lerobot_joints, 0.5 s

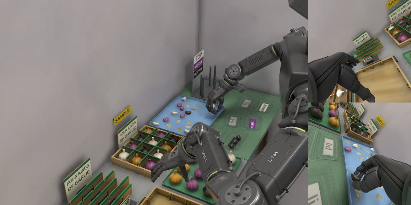R joints -40 72 4 93 111 -26 -60, 350 -467 51, 2 0 -100, 87 49 2, 15, tips 13 24 105, 21 50 106, 5 52 105, -8 34 51, -18 34 46. L joints 56 60 -78 133 30 -78 76, 436 180 199, 0 0 -100, -100 0 0, 81, tips 13 10 103, 18 -89 104, 3 -90 105, -11 -90 102, -24 -88 86. Torso joints 830. Base. Camera 264 1099 1033, 20 -83 -52, -98 -22 -3
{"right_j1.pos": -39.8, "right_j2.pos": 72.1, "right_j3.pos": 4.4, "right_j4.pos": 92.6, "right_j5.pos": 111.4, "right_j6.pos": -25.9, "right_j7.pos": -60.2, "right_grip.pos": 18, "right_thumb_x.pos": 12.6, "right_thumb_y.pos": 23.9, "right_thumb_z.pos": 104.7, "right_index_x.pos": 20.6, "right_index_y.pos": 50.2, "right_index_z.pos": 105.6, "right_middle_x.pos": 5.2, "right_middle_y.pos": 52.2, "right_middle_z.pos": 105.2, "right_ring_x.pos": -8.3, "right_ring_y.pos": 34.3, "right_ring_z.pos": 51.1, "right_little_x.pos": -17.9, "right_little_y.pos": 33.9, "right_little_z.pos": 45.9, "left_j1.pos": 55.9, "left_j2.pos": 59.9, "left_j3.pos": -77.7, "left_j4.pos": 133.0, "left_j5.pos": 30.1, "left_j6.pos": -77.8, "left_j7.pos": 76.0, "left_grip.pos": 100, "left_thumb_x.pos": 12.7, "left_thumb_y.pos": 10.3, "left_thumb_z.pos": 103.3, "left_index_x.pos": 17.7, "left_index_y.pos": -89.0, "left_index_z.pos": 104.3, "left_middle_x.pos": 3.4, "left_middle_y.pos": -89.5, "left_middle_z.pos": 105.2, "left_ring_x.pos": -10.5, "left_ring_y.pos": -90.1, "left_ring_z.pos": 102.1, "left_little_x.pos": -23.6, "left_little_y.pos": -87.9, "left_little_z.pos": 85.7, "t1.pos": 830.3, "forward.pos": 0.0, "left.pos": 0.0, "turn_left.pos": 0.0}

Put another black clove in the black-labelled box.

{"right_j1.pos": -58.6, "right_j2.pos": 73.4, "right_j3.pos": 12.8, "right_j4.pos": 108.1, "right_j5.pos": 73.4, "right_j6.pos": -12.6, "right_j7.pos": -14.3, "right_grip.pos": 0, "right_thumb_x.pos": 13.1, "right_thumb_y.pos": 28.7, "right_thumb_z.pos": 103.8, "right_index_x.pos": 20.0, "right_index_y.pos": 46.9, "right_index_z.pos": 104.7, "right_middle_x.pos": 5.1, "right_middle_y.pos": 49.8, "right_middle_z.pos": 104.4, "right_ring_x.pos": -8.5, "right_ring_y.pos": 33.6, "right_ring_z.pos": 51.8, "right_little_x.pos": -17.5, "right_little_y.pos": 33.9, "right_little_z.pos": 45.8, "left_j1.pos": 55.9, "left_j2.pos": 59.9, "left_j3.pos": -77.7, "left_j4.pos": 133.2, "left_j5.pos": 30.0, "left_j6.pos": -77.9, "left_j7.pos": 76.1, "left_grip.pos": 100, "left_thumb_x.pos": 12.7, "left_thumb_y.pos": 10.3, "left_thumb_z.pos": 103.3, "left_index_x.pos": 17.7, "left_index_y.pos": -89.0, "left_index_z.pos": 104.3, "left_middle_x.pos": 3.4, "left_middle_y.pos": -89.5, "left_middle_z.pos": 105.2, "left_ring_x.pos": -10.5, "left_ring_y.pos": -90.1, "left_ring_z.pos": 102.1, "left_little_x.pos": -23.6, "left_little_y.pos": -87.9, "left_little_z.pos": 85.7, "t1.pos": 830.0, "forward.pos": 0.0, "left.pos": 0.0, "turn_left.pos": 0.0}
